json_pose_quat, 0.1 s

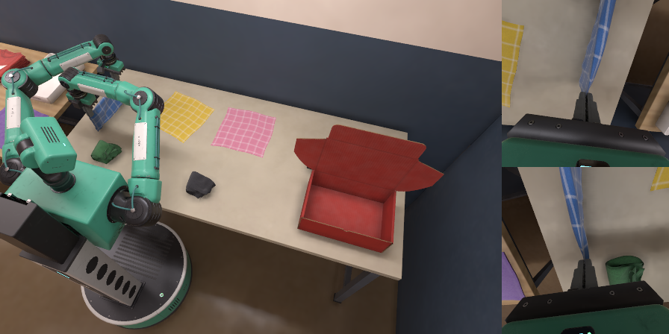R 467 255 947, -1 7 -100, 1 -100 -7, 2. L 697 249 946, -1 7 -100, 0 100 7, 2. Base. Camera -249 -738 2019, 52 15 -84, 30 -95 1
{"right": {"position": [0.467, 0.255, 0.947], "rotation": [0.035, -0.999, -0.003, 0.007], "gripper": 0.002}, "left": {"position": [0.697, 0.249, 0.946], "rotation": [0.005, -0.002, -0.999, -0.033], "gripper": 0.002}, "base": [0.000, 0.000, 0.000]}

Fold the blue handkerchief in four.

{"right": {"position": [0.467, 0.240, 0.931], "rotation": [0.062, -0.998, -0.003, 0.007], "gripper": 0.004}, "left": {"position": [0.697, 0.234, 0.931], "rotation": [0.006, -0.002, -0.998, -0.060], "gripper": 0.000}}
